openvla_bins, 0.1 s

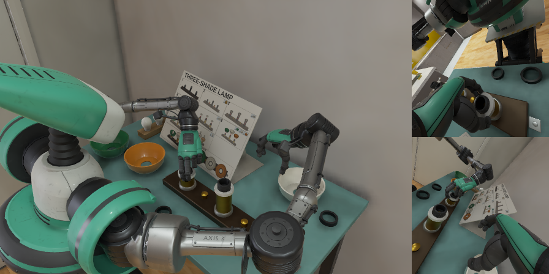R 194 71 995, -7 75 66, -57 -57 59, 72, tips 15 3 124, 24 90 126, 6 90 125, -10 40 66, -21 39 59. L -64 113 1126, 5 83 56, 1 -56 83, 53, tips 15 -12 124, 23 -80 125, 6 -81 125, -10 -42 57, -22 -41 51. Base. Camera 823, -1 -82 -57

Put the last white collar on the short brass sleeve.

128 128 128 128 128 128 192 128 128 128 128 128 128 128 128 128 128 128 128 128 128 128 128 130 130 128 128 128 104 128 128 128 128 128 128 128 128 128 128 128 128 128 128 128 128 128 128
